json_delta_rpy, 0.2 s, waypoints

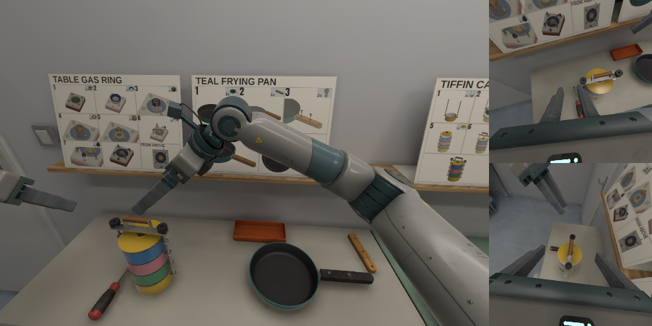R 526 256 377, 2 73 -68, 100 -3 1, 128. L 480 469 352, 60 -7 -80, -12 -99 0, 35. Base. Head 5 28. Camera 146 11 663, 88 8 -47, 9 -100 0

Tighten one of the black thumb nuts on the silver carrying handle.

{"right": {"position": {"x": -3.6, "y": -4.5, "z": -67.8}, "rotation": {"roll": -1.6, "pitch": -0.1, "yaw": -0.1}}, "left": {"position": {"x": 19.6, "y": -56.9, "z": -13.2}, "rotation": {"roll": 1.0, "pitch": 8.3, "yaw": -2.6}}}
